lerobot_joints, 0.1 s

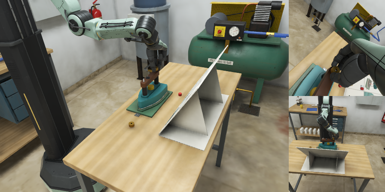R joints 17 30 67 37 -98 -89, 644 -48 984, 0 -1 -100, 24 97 -1, 15, tips 20 39 148, 31 72 148, 8 74 149, -13 48 73. Torso joints 828. Base. Camera 810 -1003 1433, -20 82 -54, 98 20 -7
{"j1.pos": 17.1, "j2.pos": 30.1, "j3.pos": 66.9, "j4.pos": 36.9, "j5.pos": -97.6, "j6.pos": -88.7, "grip.pos": 13, "thumb_x.pos": 19.8, "thumb_y.pos": 38.6, "thumb_z.pos": 148.0, "index_x.pos": 30.7, "index_y.pos": 71.9, "index_z.pos": 148.5, "middle_x.pos": 8.5, "middle_y.pos": 73.8, "middle_z.pos": 149.2, "ring_x.pos": -13.5, "ring_y.pos": 48.4, "ring_z.pos": 73.3, "t1.pos": 828.5, "forward.pos": 0.0, "left.pos": 0.0, "turn_left.pos": 0.0}

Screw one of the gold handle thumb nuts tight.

{"j1.pos": 17.3, "j2.pos": 23.0, "j3.pos": 78.4, "j4.pos": 34.9, "j5.pos": -89.6, "j6.pos": -70.2, "grip.pos": 1, "thumb_x.pos": 22.8, "thumb_y.pos": 62.8, "thumb_z.pos": 138.7, "index_x.pos": 29.1, "index_y.pos": 62.7, "index_z.pos": 145.5, "middle_x.pos": 7.7, "middle_y.pos": 60.9, "middle_z.pos": 144.1, "ring_x.pos": -13.5, "ring_y.pos": 49.4, "ring_z.pos": 71.1, "t1.pos": 828.5, "forward.pos": -0.1, "left.pos": 0.0, "turn_left.pos": 0.0}
